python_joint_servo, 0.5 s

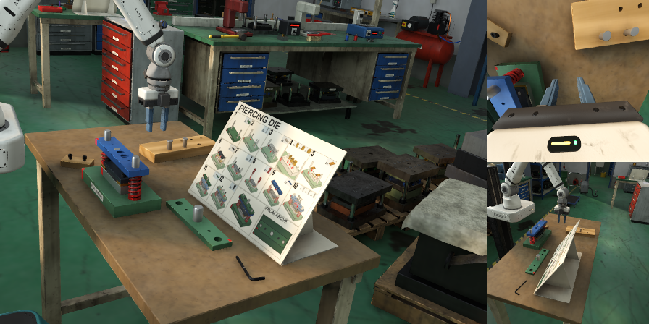R joints 2 32 112 0 36 79, 548 -13 143, -1 0 -100, 99 16 -1, 36. Torso joints 608. Base. Camera 40 -1428 652, 47 80 -37, 88 -46 11
arm.servo_j([0.027, 0.562, 1.963, 0.005, 0.625, 1.383])
arm.gripper.move(0.036)
torso.move(0.608)
base.move(0.000, 0.000, 0.000)

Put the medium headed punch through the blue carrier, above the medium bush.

arm.servo_j([-0.092, 0.764, 1.617, 0.011, 0.762, 1.463])
